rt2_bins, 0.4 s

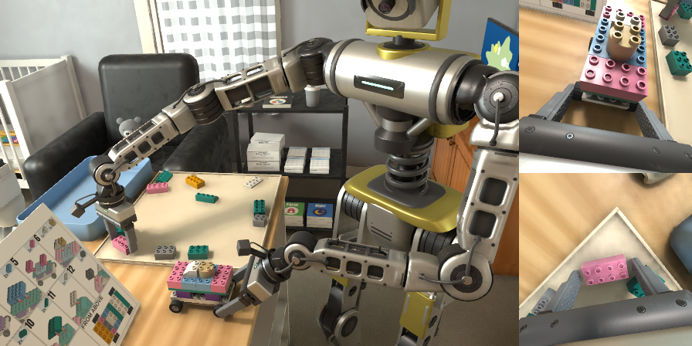R 536 -445 30, 0 0 -100, 20 -98 0, 78. L 438 -107 22, 51 -57 -64, -75 -66 0, 89. Base. Camera 787 502 686, -53 -71 -47, -78 62 -6

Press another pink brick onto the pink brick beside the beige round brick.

0 128 128 126 128 128 128 167 128 128 128 128 128 128 93 128 128 128
